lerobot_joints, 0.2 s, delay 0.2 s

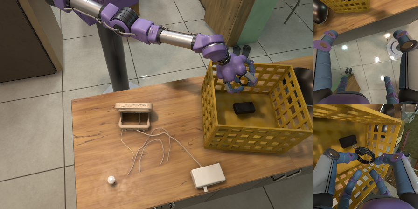R joints 77 -23 22 31 -68 34, 893 157 1121, 52 47 -71, 83 -11 54, 55, tips 0 -44 177, 36 9 174, 0 30 172, -30 0 172. L joints 46 107 135 -99 117 -84, 349 362 1334, 36 -3 -93, 3 -100 5, 195, tips 0 110 179, 110 0 179, 0 -110 179, -110 0 179. Camera 1082 -556 1902, -39 36 -85, 66 75 2
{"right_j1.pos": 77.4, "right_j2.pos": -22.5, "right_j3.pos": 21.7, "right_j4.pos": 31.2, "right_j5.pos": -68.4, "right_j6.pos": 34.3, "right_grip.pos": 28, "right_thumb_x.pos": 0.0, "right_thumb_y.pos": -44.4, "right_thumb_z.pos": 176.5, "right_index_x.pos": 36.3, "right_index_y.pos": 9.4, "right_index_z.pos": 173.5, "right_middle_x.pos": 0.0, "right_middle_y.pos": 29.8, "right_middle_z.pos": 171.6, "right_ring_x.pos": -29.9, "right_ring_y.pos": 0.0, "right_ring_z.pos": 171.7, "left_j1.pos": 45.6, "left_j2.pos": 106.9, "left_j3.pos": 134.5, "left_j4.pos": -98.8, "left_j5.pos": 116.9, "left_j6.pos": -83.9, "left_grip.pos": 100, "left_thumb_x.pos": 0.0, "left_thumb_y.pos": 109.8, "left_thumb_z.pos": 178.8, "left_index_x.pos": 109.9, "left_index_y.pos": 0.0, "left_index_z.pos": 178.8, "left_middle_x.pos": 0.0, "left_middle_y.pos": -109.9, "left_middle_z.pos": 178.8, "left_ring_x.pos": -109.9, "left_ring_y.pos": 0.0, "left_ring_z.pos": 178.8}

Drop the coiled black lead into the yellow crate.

{"right_j1.pos": 77.2, "right_j2.pos": -22.3, "right_j3.pos": 17.4, "right_j4.pos": 32.9, "right_j5.pos": -64.5, "right_j6.pos": 31.7, "right_grip.pos": 20, "right_thumb_x.pos": 0.0, "right_thumb_y.pos": -36.2, "right_thumb_z.pos": 173.6, "right_index_x.pos": 28.4, "right_index_y.pos": 0.4, "right_index_z.pos": 170.6, "right_middle_x.pos": 0.0, "right_middle_y.pos": 29.5, "right_middle_z.pos": 171.5, "right_ring_x.pos": -29.6, "right_ring_y.pos": 0.0, "right_ring_z.pos": 171.6, "left_j1.pos": 45.6, "left_j2.pos": 106.8, "left_j3.pos": 134.5, "left_j4.pos": -98.9, "left_j5.pos": 117.0, "left_j6.pos": -84.0, "left_grip.pos": 100, "left_thumb_x.pos": 0.0, "left_thumb_y.pos": 109.8, "left_thumb_z.pos": 178.8, "left_index_x.pos": 109.9, "left_index_y.pos": 0.0, "left_index_z.pos": 178.8, "left_middle_x.pos": 0.0, "left_middle_y.pos": -109.9, "left_middle_z.pos": 178.8, "left_ring_x.pos": -109.9, "left_ring_y.pos": 0.0, "left_ring_z.pos": 178.8}
